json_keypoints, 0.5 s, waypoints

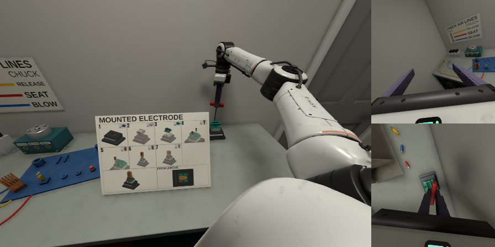R 487 -607 1080, 0 0 -100, 45 -89 0, 15. L 399 490 1341, 94 21 -26, 11 -93 -34, 128. Base. Head -42 34. Camera 136 -59 1375, 62 -55 -56, -67 -74 0
{"right": {"points": [487.2, -607.3, 1199.8, 479.0, -591.4, 1079.9, 494.7, -622.8, 1079.8]}, "left": {"points": [285.6, 465.3, 1372.5, 406.7, 421.1, 1315.4, 390.5, 559.3, 1365.9]}, "base": [0.0, 0.0, 0.000], "head": [-0.732, 0.593]}

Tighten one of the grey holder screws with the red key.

{"right": {"points": [487.7, -607.3, 1207.4, 480.9, -599.9, 1087.4, 494.3, -614.7, 1087.4]}, "left": {"points": [285.6, 465.5, 1372.4, 406.8, 421.3, 1315.3, 390.5, 559.5, 1365.8]}, "head": [-0.730, 0.593]}
